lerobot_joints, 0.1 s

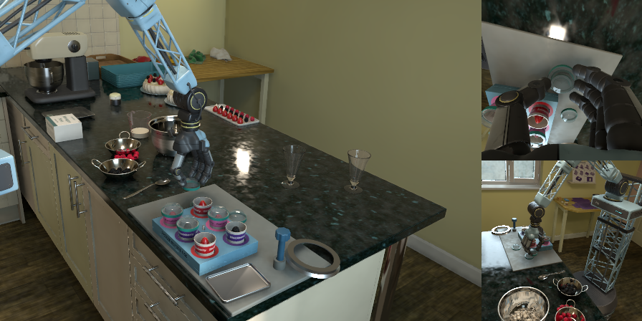R joints 0 54 -6 95 9 31 -5, 766 -54 103, 1 -1 -100, 100 -9 1, 41, tips 0 -32 176, 30 28 178, 0 33 179, -30 28 178. Torso joints 763. Camera -228 -998 782, 73 55 -41, 62 -79 5
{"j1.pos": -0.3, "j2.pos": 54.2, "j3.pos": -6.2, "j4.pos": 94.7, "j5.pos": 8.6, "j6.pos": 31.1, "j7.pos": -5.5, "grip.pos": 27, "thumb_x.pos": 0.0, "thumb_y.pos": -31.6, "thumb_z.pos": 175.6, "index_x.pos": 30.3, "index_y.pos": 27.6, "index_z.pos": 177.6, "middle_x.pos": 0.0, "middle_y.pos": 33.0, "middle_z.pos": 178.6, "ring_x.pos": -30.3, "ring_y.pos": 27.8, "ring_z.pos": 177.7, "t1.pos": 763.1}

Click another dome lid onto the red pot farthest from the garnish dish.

{"j1.pos": 4.0, "j2.pos": 50.5, "j3.pos": -5.7, "j4.pos": 99.3, "j5.pos": 7.9, "j6.pos": 30.1, "j7.pos": -9.2, "grip.pos": 17, "thumb_x.pos": 0.0, "thumb_y.pos": -26.6, "thumb_z.pos": 174.6, "index_x.pos": 30.3, "index_y.pos": 27.1, "index_z.pos": 177.7, "middle_x.pos": 0.0, "middle_y.pos": 25.4, "middle_z.pos": 177.5, "ring_x.pos": -30.3, "ring_y.pos": 27.2, "ring_z.pos": 177.8, "t1.pos": 763.0}
